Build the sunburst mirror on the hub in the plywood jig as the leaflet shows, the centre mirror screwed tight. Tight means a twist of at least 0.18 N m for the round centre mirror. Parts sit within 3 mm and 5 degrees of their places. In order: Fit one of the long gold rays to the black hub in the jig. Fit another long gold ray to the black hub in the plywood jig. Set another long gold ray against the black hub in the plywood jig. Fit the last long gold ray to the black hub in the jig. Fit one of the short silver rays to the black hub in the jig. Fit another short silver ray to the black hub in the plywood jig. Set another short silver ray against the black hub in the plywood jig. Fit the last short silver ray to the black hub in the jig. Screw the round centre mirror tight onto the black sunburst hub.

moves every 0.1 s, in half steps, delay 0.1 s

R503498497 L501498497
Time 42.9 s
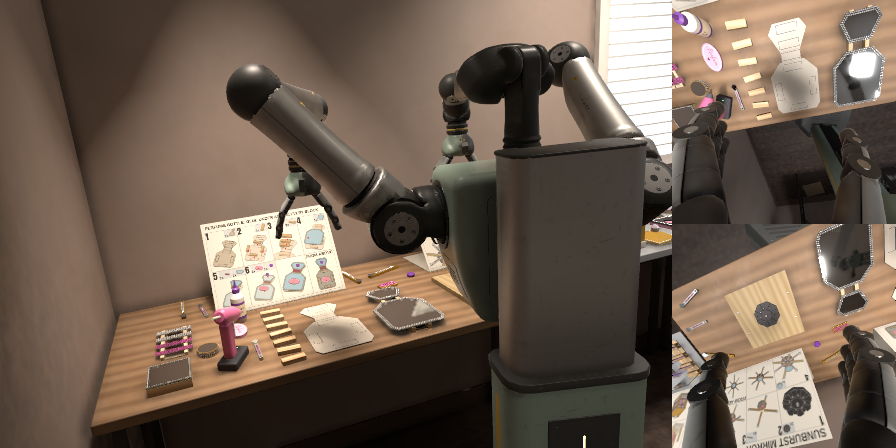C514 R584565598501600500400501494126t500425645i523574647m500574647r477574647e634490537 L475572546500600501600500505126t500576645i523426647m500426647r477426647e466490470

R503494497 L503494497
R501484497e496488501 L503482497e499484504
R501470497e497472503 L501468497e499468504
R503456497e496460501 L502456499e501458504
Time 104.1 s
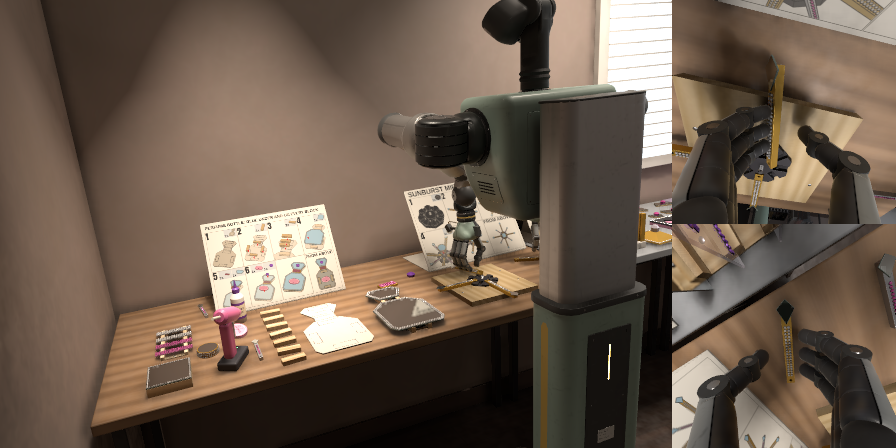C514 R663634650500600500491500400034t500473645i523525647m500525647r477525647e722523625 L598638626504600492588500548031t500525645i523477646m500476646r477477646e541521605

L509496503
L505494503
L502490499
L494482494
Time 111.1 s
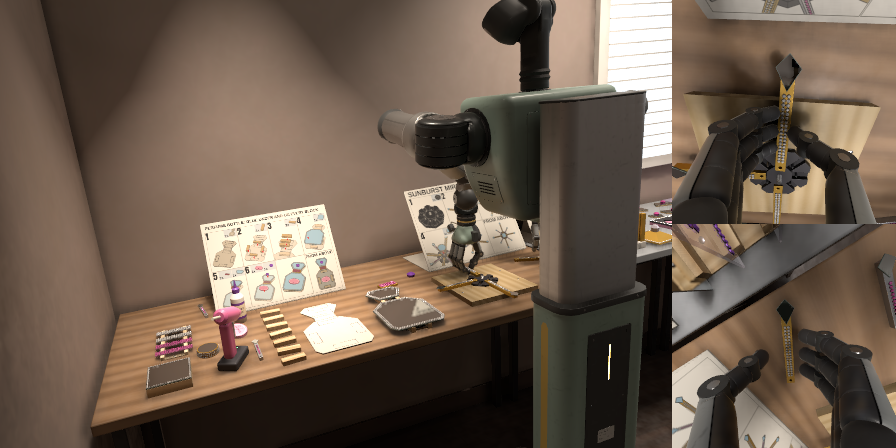C514 R663634650500600500491500400034t500473645i523525647m500525647r477525647e722523625 L595640624499600501595500532008t500513643i523487646m500487646r477487646e541519605

hold
hold
L499502498
L499504498
L499504498t500482491i500513494
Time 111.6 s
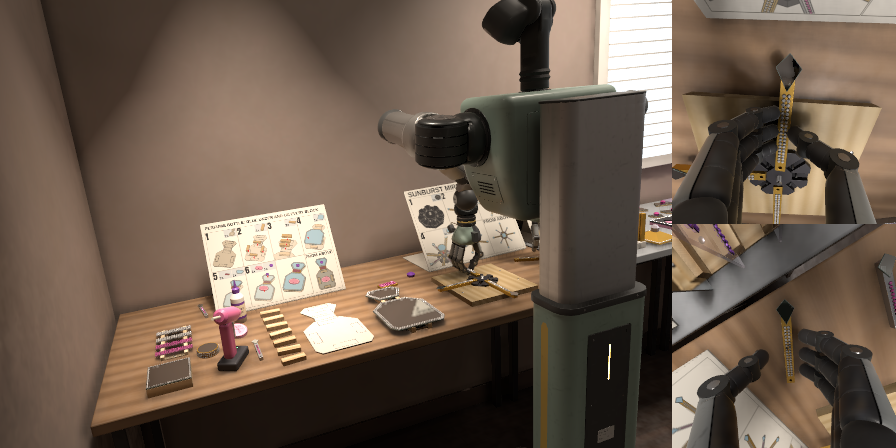C514 R663634650500600500491500400034t500473645i523525647m500525647r477525647e722523625 L595640624499600501595500532008t500513643i523487646m500487646r477487646e541519605

L499504498
hold
hold
hold
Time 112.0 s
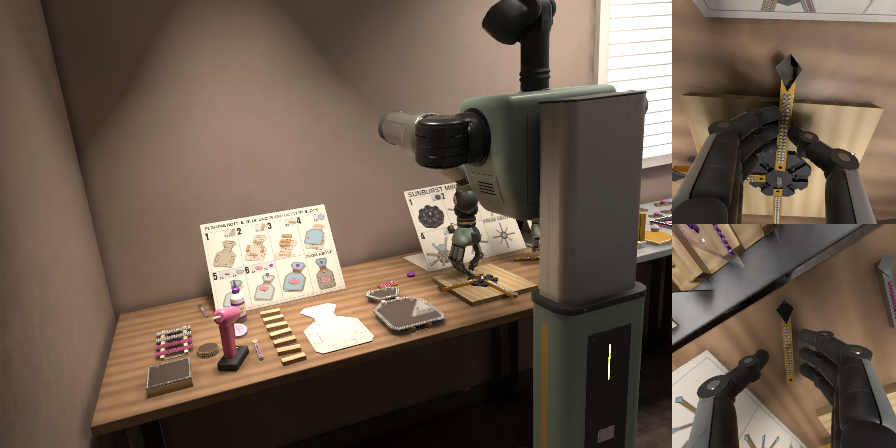C514 R663634650500600500491500400034t500473645i523525647m500525647r477525647e722523625 L595641624499600501595500532008t500513643i523487645m500487646r477487646e541520605

L499500498t500490496i500506498m500506498r500506498
L499498498t500499500i500501500m500501500r500501500
Lt500501500i500499500m500499500r500499500
hold
L497498497t500500499i500499500m500499500r500499500
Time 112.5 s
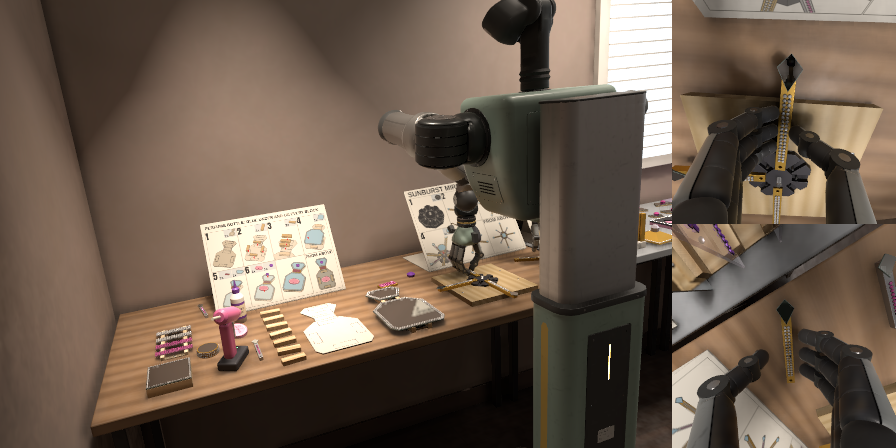C514 R663634650500600500492500400034t500473645i523525647m500525647r477525647e722523625 L595641624499600501595500532011t500515644i523486646m500486646r477486646e541520605

Lt500501500i500499500m500499500r500499500
L499498498t500503500i500496500m500496500r500496500
Lt500503500m500497500r500497500
Li500498500
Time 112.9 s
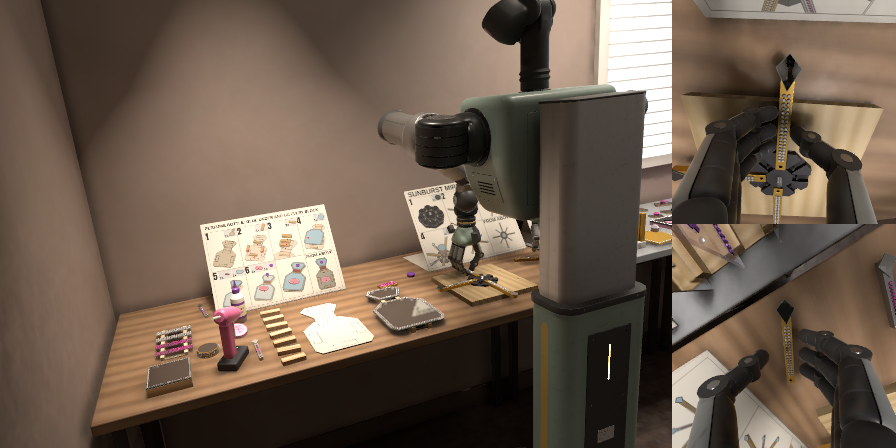C514 R663634650500600500491500400034t500473645i523525647m500525647r477525647e722523625 L595641624499600501595500532015t500516644i523483646m500483646r477483646e541520605

Lt500503500i500498500m500498500r500498500
L499496498t500503500
L499488498t500503501r500498501
L497478497i500499501m500499501
L497462497t500502501
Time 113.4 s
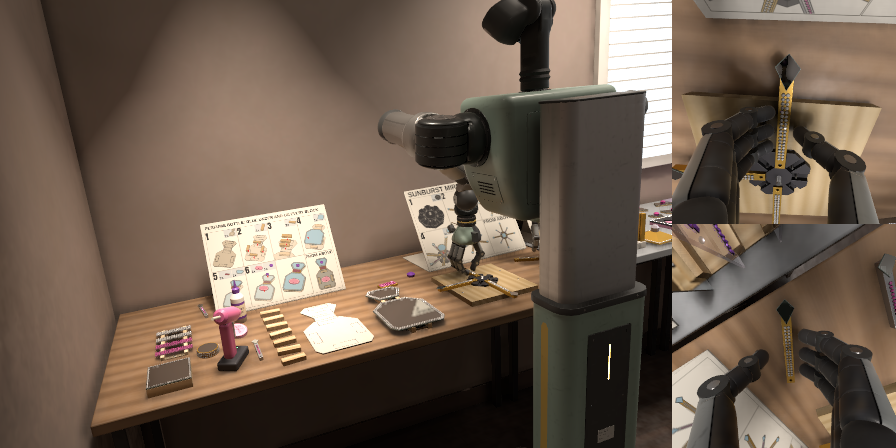C514 R663634650500600500491500400034t500473645i523525647m500525647r477525647e722523625 L595640624499600501595500532021t500520644i523481646m500481646r477481646e541519605

L494450496t500503501i500497501m500497501r500498500
L485450492500494500500t500506500i500494500m500494500r500495500
L475460489499490498500t500509500i500491500m500491500r500491500
L478474491499492498500t500511500i500489500m500489500r500489500
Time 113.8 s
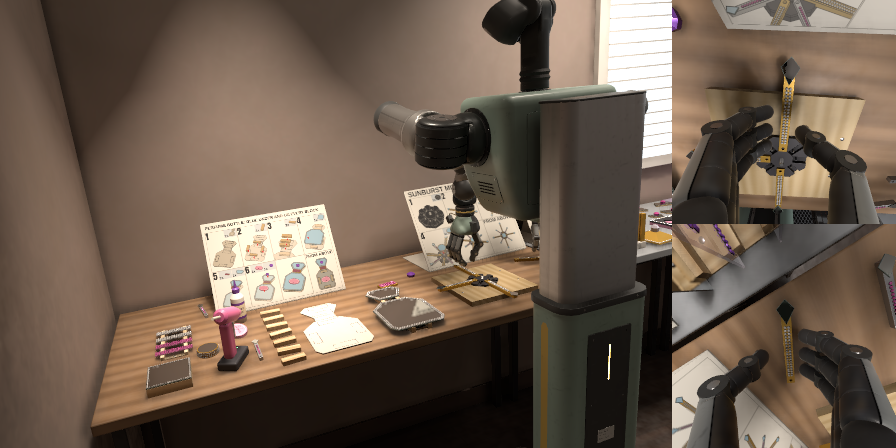C514 R663634650500600500491500400034t500473645i523525647m500525647r477525647e722523625 L593630624499600501594500534027t500523645i523478647m500478647r477478647e538512603

L485484492498494501500t500512500i500488500m500488500r500488500
L492492496t500510500i500491500m500491500r500491500
Lt500507500r500494500
hold
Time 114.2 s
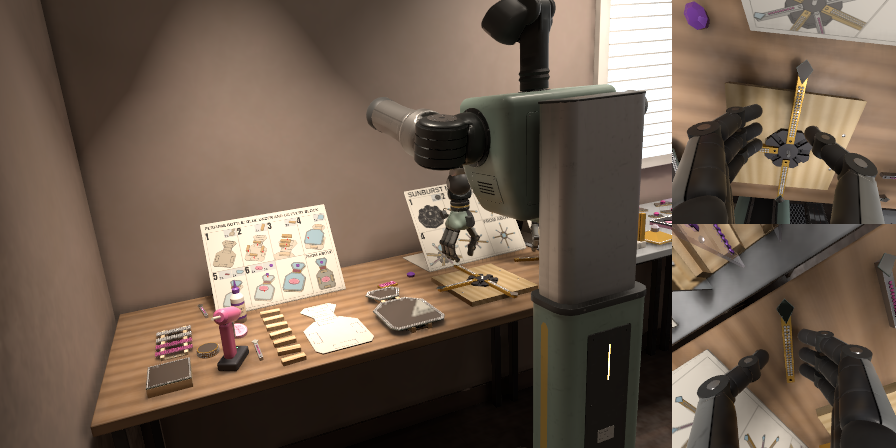C514 R663634650500600500492500400034t500473645i523525647m500525647r477525647e722523625 L590627622500600500592500538051t500535645i523466647m500466647r477466647e534510602

hold
R494504496
R488514496 L499498496i500499500
R484526495
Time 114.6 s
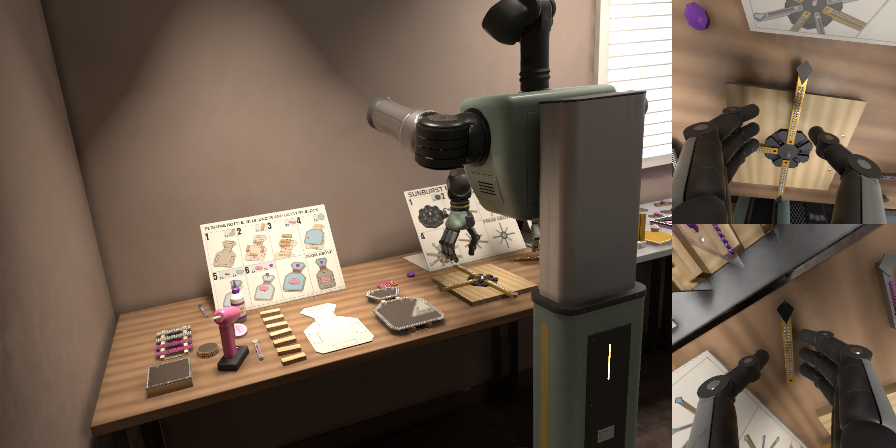C514 R663635649500600500492500400034t500473645i523525647m500525647r477525647e721524626 L590627622500600500592500538057t500538645i523464647m500464647r477463647e534510602

R480532496
R482530496
R488524496
R492518496e492524503
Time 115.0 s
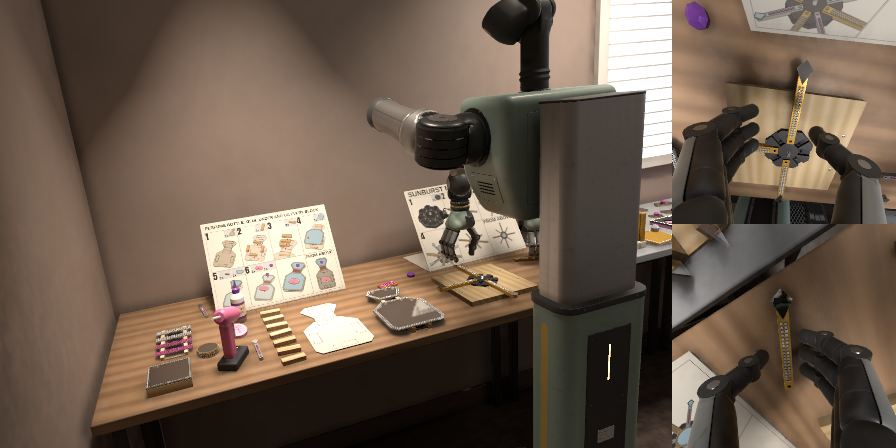C514 R660641649500600500491500400034t500473645i523525647m500525647r477525647e717527629 L590627622500600500592500538057t500538645i523463647m500464647r477463647e534510602

R497514497e496520501
R499506498500500500500e498512501
hold
hold
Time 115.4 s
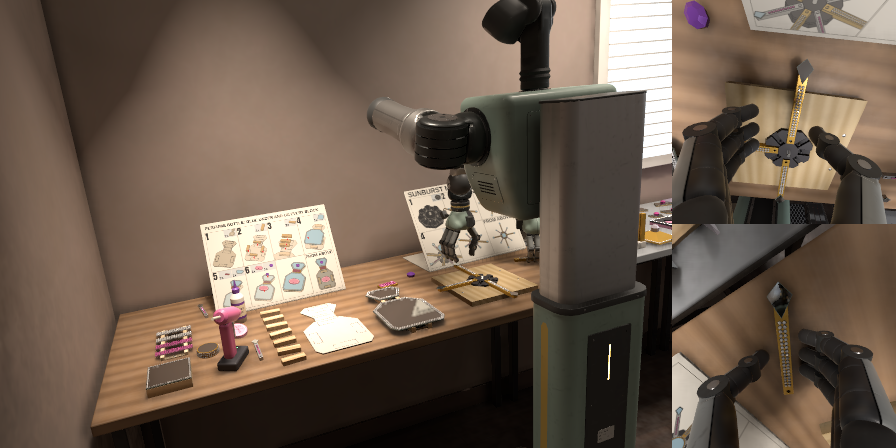C514 R658644649500600500492500400033t500474645i523525646m500525646r477525646e716530629 L590627622500600500592500538057t500538645i523463647m500464647r477463647e534510602

hold
Rt500499500 L499500498
hold
Rt500501500i500499500m500499500r500499500
R499502496t500505500i500495500m500495500r500495500
Rt500509500i500492500m500492500r500492500
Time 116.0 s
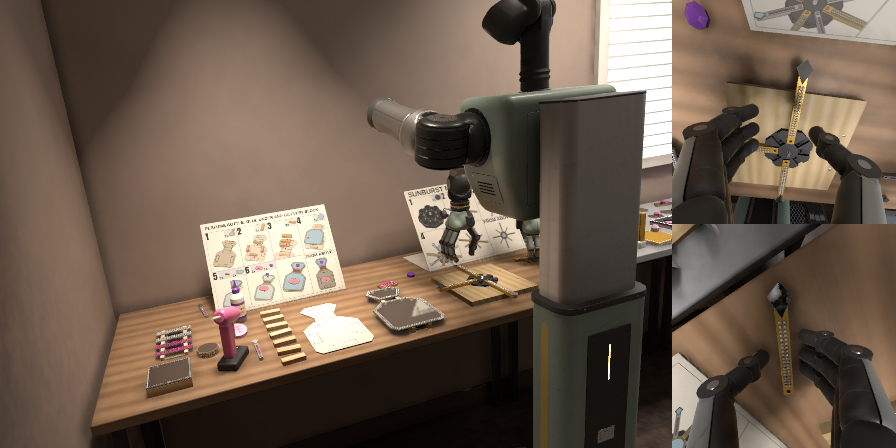C514 R658644649500600500492500400034t500474645i523525646m500525646r477525646e717530629 L590627622500600500592500538057t500538645i523463647m500464647r477463647e534510602

R499500496t500512500i500489500m500489500r500489500
Rt500512500i500489500m500489500r500489500
Rt500505498i500498499m500497499r500497499
Rt500515494i500492497m500492497r500492497
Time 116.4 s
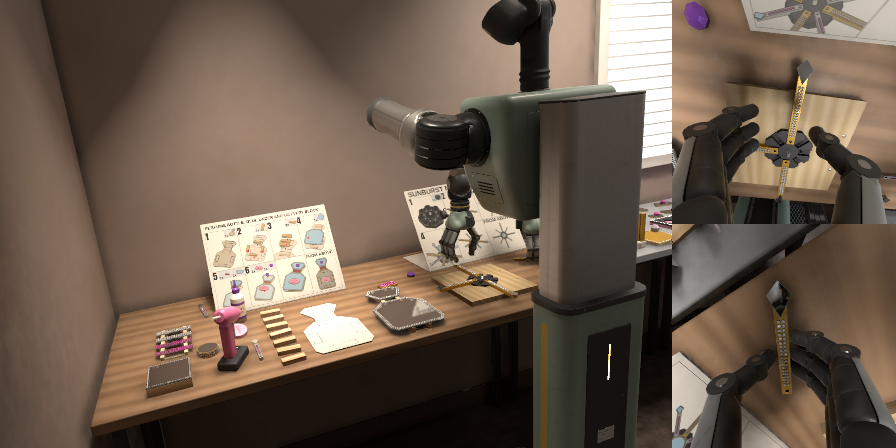C514 R658644649500600501492501400013t500483645i523514647m500514647r477514647e717530629 L590627622500600500592500538057t500538645i523463647m500464647r477463647e534510602

Rt500523488i500488495m500488495r500488495
Rt500524488i500487495m500487495r500487495
Rt500522489
hold
hold
Ri500487495
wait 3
R499488498
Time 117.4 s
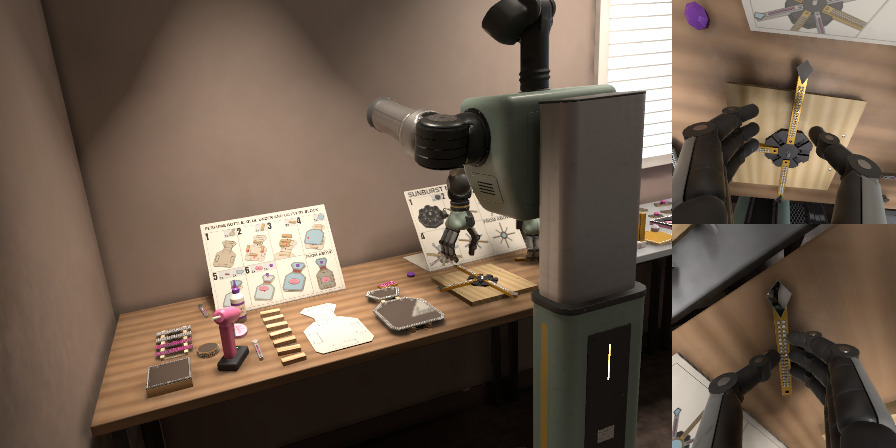C514 R658644649500600500492500400008t500487643i523513646m500513646r477512646e717530629 L590627622500600500592500538057t500538645i523463647m500464647r477463647e534510602

R499474496
R501452489500498500500
R505438477500496500500
R514444449500492500500
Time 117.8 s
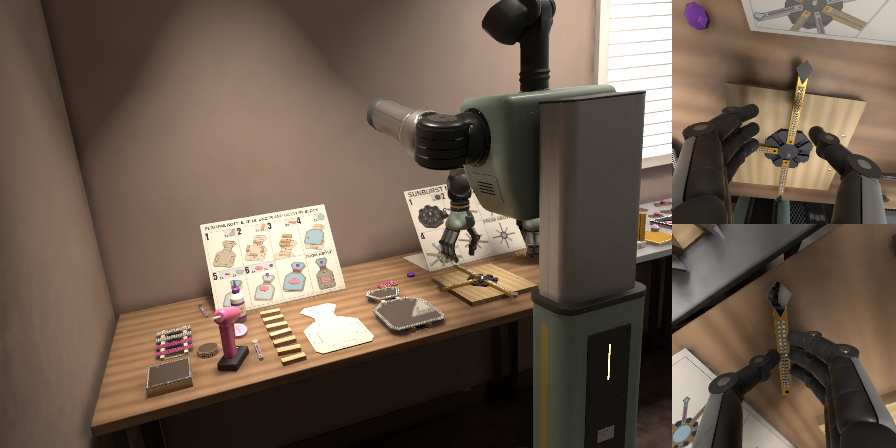C514 R659639648500600500492500400008t500487643i523513646m500513646r477512646e718528628 L590627622500600500592500538057t500538645i523463647m500464647r477463647e534510602

R524460420500490500500
R529476404500486500500e544494462
R534486400500484500500e544498456
R544486405497484499500
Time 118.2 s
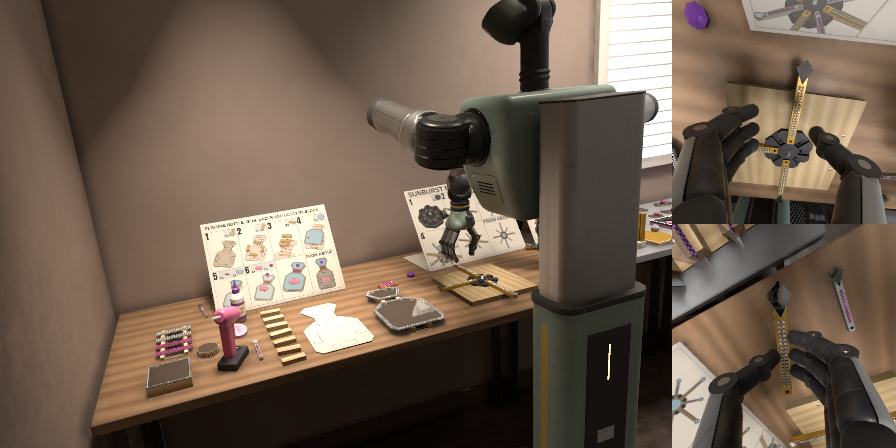C514 R663630633500600501500501400008t500487643i523513646m500513646r477512646e728525620 L590627622500600500592500538057t500538645i523463647m500464647r477463647e534510602

R556480416497484499500
R571474430500482500500
R583468447500482500500
R590464461500482500500
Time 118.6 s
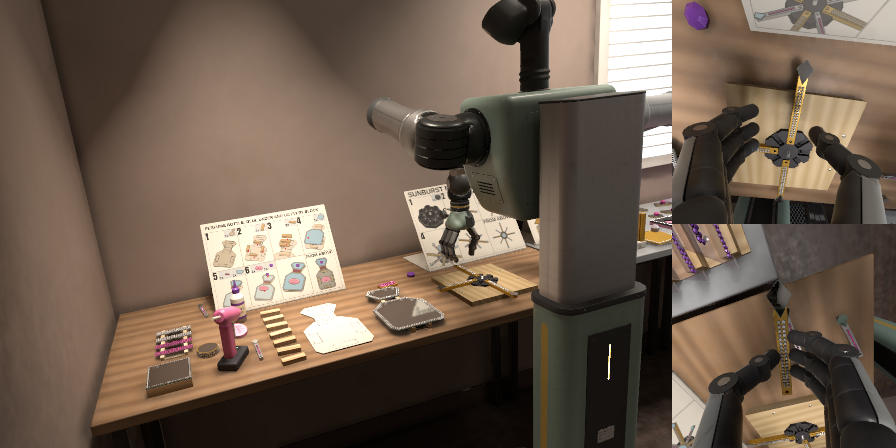C514 R676626616500600500513500401008t500487643i523513646m500513646r477512646e742527603 L590627622500600500592500538057t500538645i523463647m500464647r477463647e534510602

R590462474500484500500e553512356
R590464485499486498500e536494374
R589464493499486498500e520478396
R576468500499488498500e510468423 Le503504501
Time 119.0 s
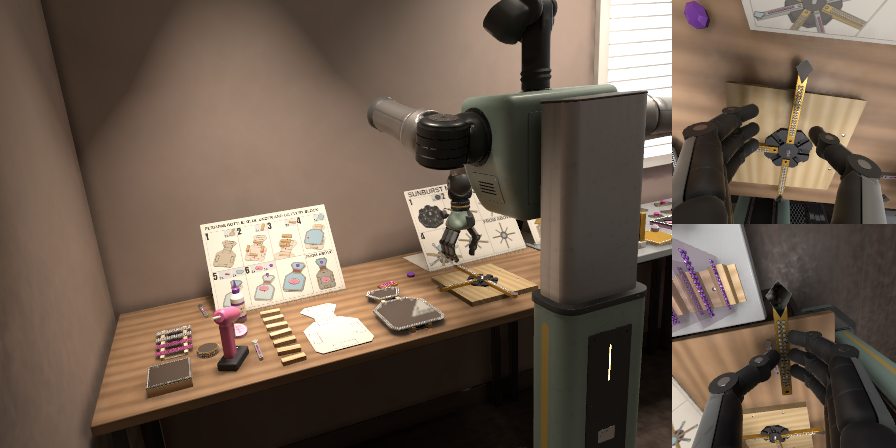C514 R696618610499600500524500403008t500487643i523513646m500513646r477512646e754529571 L590627622500600500592500538057t500538645i523463647m500464647r477463647e534510602

R559474501499490498500e504466450
R540482501e501474472
R523490501502496499500e500484481
R510494499t500521490m500487495r500487495e499488492
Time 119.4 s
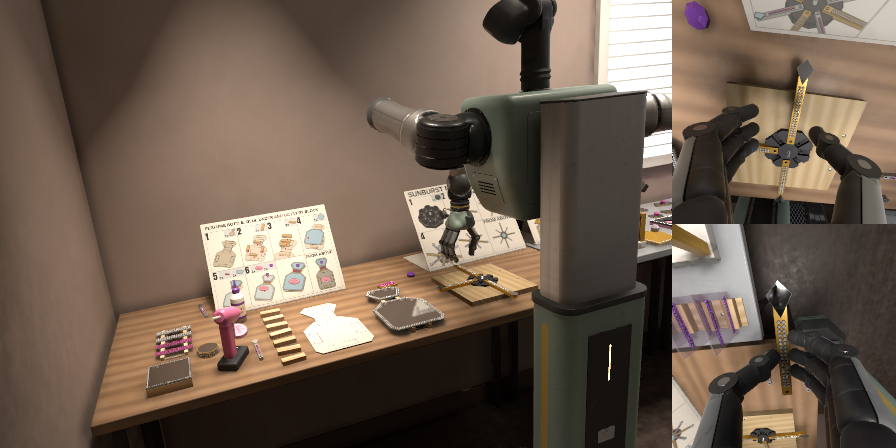C514 R709613610500600499531499405008t500487643i523513646m500513646r477512646e755522558 L590627622500600500592500538057t500538645i523463647m500464647r477463647e533510602

Re500494500
hold
hold
hold
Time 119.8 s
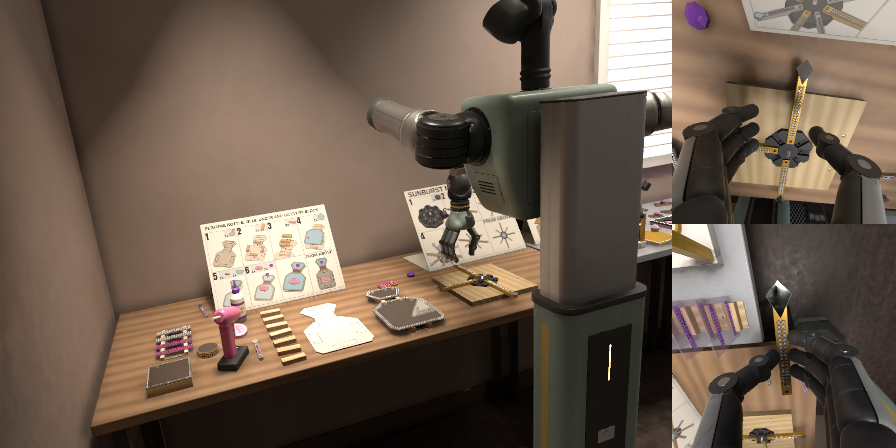C514 R711612610500600500533500405008t500487644i523513646m500512646r477512646e755521556 L590627622500600500592500538057t500538645i523463647m500464647r477463647e534510602

B500506500
B500516500
B499527499
L490498495501500497500 B499537499
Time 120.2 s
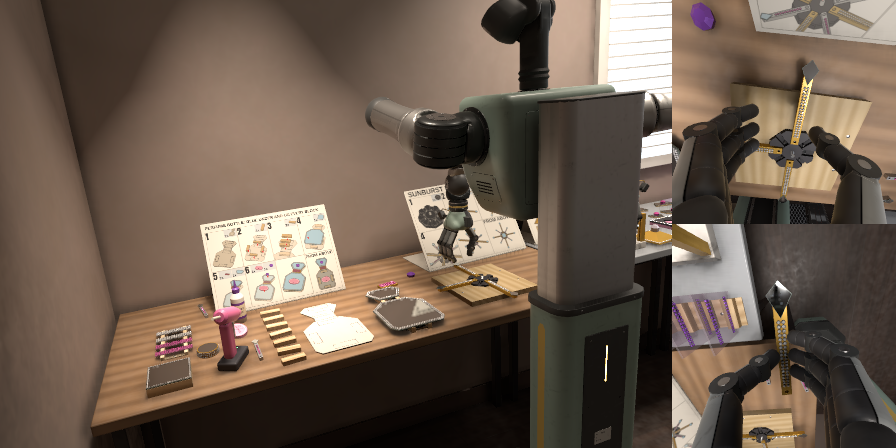C514 R707613609500600500532500405008t500487644i523513646m500512646r477512646e753521556 L587627621499600500592501538057t500538645i523463647m500464647r477463647e531510601

B499547500
B499555500
B499561499
B499564499
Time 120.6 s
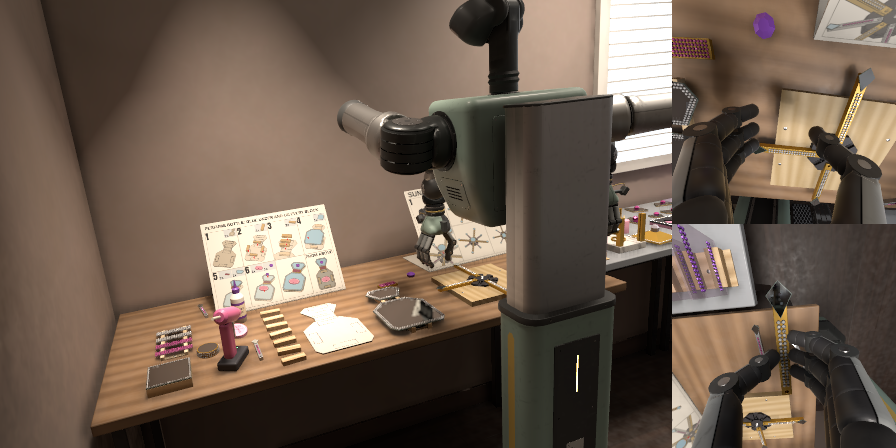C514 R687612601500600500532500405008t500487644i523513646m500512646r477512646e735521549 L566627614500600500592500538057t500538645i523463647m500464647r477463647e512510594

B498566499
B498567499
B499566499
B499561499
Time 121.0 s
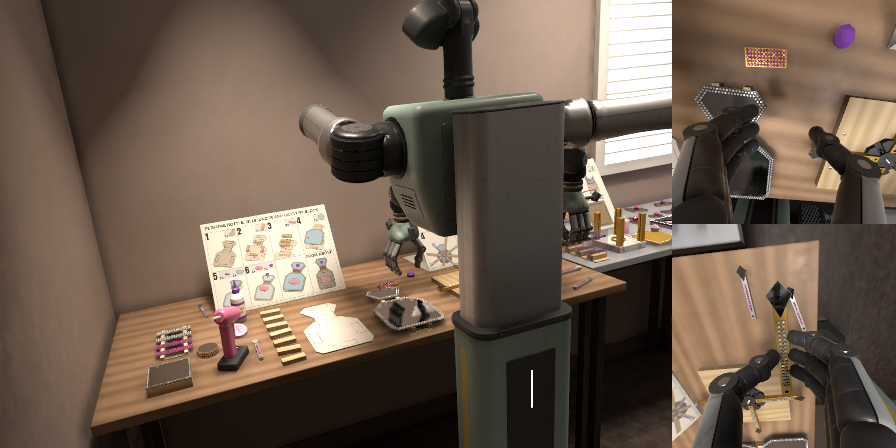C514 R660612591500600500532500405008t500487644i523513646m500512646r477512646e708521539 L539627604500600500593500538057t500538645i523463647m500464647r477463647e486510585

B499555500
B499549500
B499540499
B499529499
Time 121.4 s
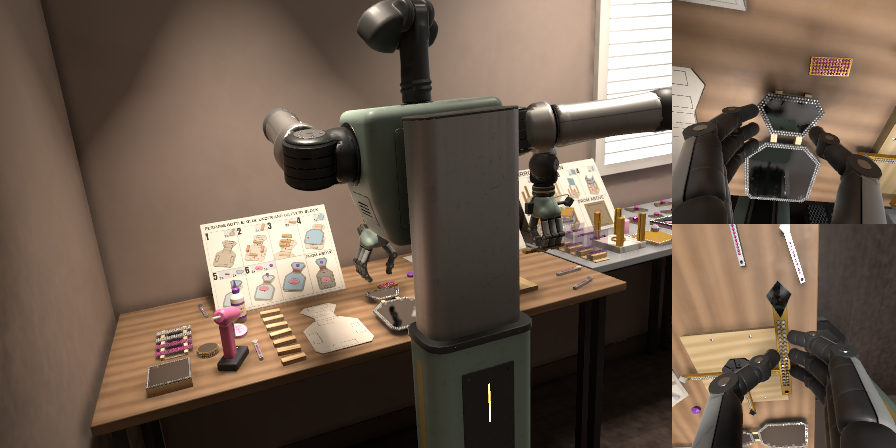C514 R638612583500600500532500405008t500487644i523513646m500512646r477512646e685521530 L517627596501600500593499538057t500538645i523463647m500464647r477463647e463510577

B499519500
hold
Rt500520490i500486494
hold
